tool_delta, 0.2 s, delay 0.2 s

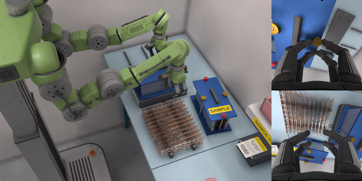R 149 1042 892, 0 100 0, -49 0 87, 34, tips 18 -25 146, 18 25 146, -18 25 146, -18 -25 146. L 90 1079 1147, 0 100 0, -59 0 81, 22, tips 20 20 147, 18 -18 147, -18 -9 147, -18 5 147. Base. Camera 1278, -2 76 65, 100 3 0

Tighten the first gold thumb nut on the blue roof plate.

R500500500500500500501t500500500i500500500m500500500r500501500 L501503500500500479516t499510500i500490500m500484499r500515499 B500500500
